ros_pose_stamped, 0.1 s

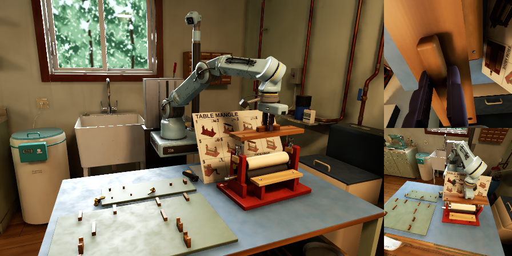R 710 170 255, -1 0 -100, -100 -9 1, 17. Base. Camera 1434 -376 454, -91 33 -23, 34 94 1
pose: {position: {x: 0.7096, y: 0.1697, z: 0.2547}, orientation: {x: 0.740, y: -0.673, z: -0.003, w: 0.001}}
gripper: {position: 0.0172}
base: {forward: 0.0000, left: 0.0000, turn_left: 0.000}

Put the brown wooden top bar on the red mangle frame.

pose: {position: {x: 0.7086, y: 0.1707, z: 0.2517}, orientation: {x: 0.740, y: -0.673, z: -0.003, w: 0.002}}
gripper: {position: 0.0000}
base: {forward: 0.0000, left: 0.0001, turn_left: 0.000}
